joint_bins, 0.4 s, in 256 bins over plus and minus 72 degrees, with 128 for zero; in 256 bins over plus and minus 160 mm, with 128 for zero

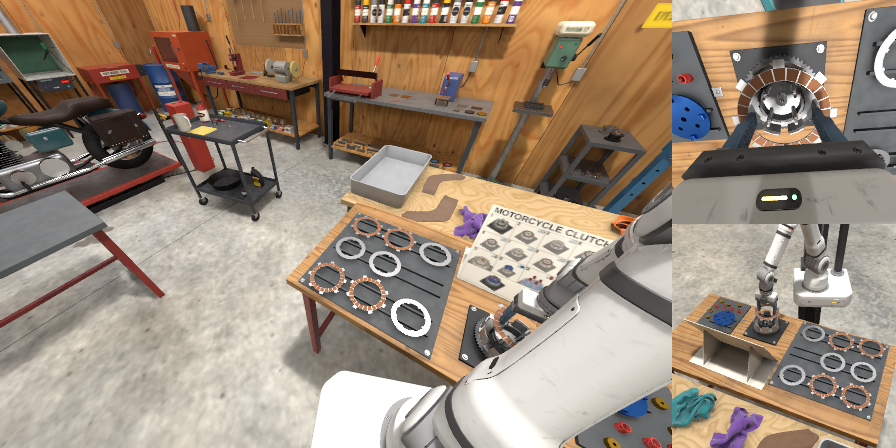R joints 45 17 129 0 34 -23, 335 -280 981, 0 0 -100, 38 92 0, 80. Torso joints 546. Base. Camera 5 164 1584, 73 12 -68, 17 -99 0

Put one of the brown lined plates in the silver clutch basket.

129 128 128 128 128 127 192 128 128 128 128
